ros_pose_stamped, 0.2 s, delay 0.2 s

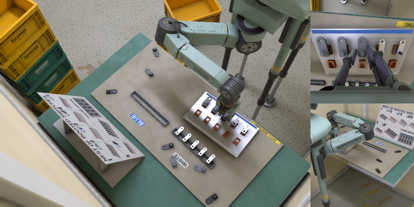R 531 130 57, 0 0 -100, -2 100 0, 31. Base. Camera 1084 375 1376, -27 -35 -90, -68 73 -8
pose: {position: {x: 0.5315, y: 0.1297, z: 0.0572}, orientation: {x: -0.010, y: 1.000, z: 0.000, w: 0.000}}
gripper: {position: 0.0313}
base: {forward: 0.0000, left: 0.0000, turn_left: 0.000}

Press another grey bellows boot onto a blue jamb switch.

pose: {position: {x: 0.5339, y: 0.1311, z: 0.0734}, orientation: {x: -0.004, y: 1.000, z: 0.000, w: 0.000}}
base: {forward: -0.0001, left: -0.0001, turn_left: 0.000}
